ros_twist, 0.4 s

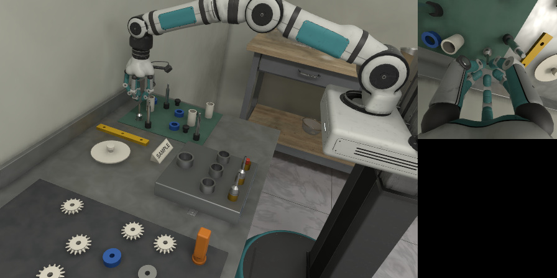R 794 -40 106, 0 0 -100, 57 82 0, 21, tips 0 -18 146, 18 -6 147, 11 15 146, -12 15 146, -18 -6 147. Base. Camera 329 923 638, 15 -82 -54, -95 -27 15

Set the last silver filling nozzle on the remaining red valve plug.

twist: {linear: {x: 0.001, y: 0.001, z: -0.081}, angular: {x: 0.00, y: 0.00, z: 0.00}}
gripper: {position: 0.021}
thumb: {thumb_x: 0.000, thumb_y: 0.000, thumb_z: 0.000}
index: {index_x: 0.000, index_y: 0.000, index_z: 0.000}
middle: {middle_x: 0.000, middle_y: 0.000, middle_z: 0.000}
ring: {ring_x: 0.000, ring_y: 0.000, ring_z: 0.000}
little: {little_x: 0.000, little_y: 0.000, little_z: 0.000}
cmd_vel: {linear: {x: 0.000, y: 0.000}, angular: {z: 0.000}}
